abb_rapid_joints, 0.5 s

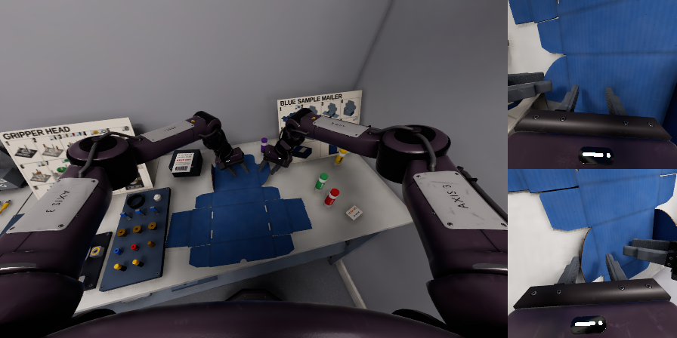R joints 88 17 -110 55 -54 28 136, 625 -57 54, 0 42 -91, 0 91 42, 50. L joints 83 17 -102 51 -59 23 130, 624 59 41, 0 -42 -91, -1 91 -42, 50. Torso joints 767. Base. Head 0 49. Camera 137 -1 624, 65 0 -76, 0 -100 0
T_ROB_R: MoveAbsJ [88.1,16.8,-109.9,54.6,-54.4,28.2,135.6], vmax, fine, tool0;
T_ROB_R: g_MoveTo 50.0;
T_ROB_L: MoveAbsJ [83.3,17.0,-102.2,51.3,-59.3,23.4,129.7], vmax, fine, tool0;
T_ROB_L: g_MoveTo 50.2;
Set_torso [766.7];
Set_base [0.0,0.0,0.0];
Set_head [0.0,48.8];

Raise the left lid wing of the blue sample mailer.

T_ROB_R: MoveAbsJ [84.8,13.2,-111.5,49.8,-51.5,28.6,135.6], vmax, fine, tool0;
T_ROB_R: g_MoveTo 49.8;
T_ROB_L: MoveAbsJ [82.5,15.6,-102.5,49.5,-59.0,23.1,129.3], vmax, fine, tool0;
Set_base [-0.1,0.0,0.0];
Set_head [0.0,48.7];
